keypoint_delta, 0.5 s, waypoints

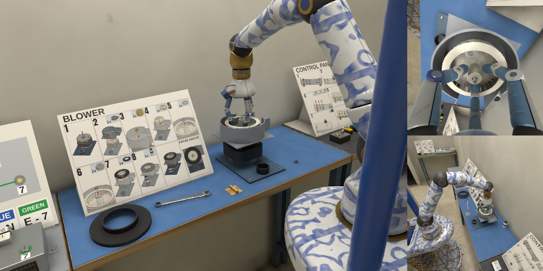R 106 376 988, -1 100 0, -33 0 94, 31, tips 0 -23 147, 21 12 146, -21 12 147. Base. Camera 1351, -3 39 92, 100 7 0

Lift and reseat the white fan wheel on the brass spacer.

R500500500491499524509499475t500518494i480489491m520488491 B500500500
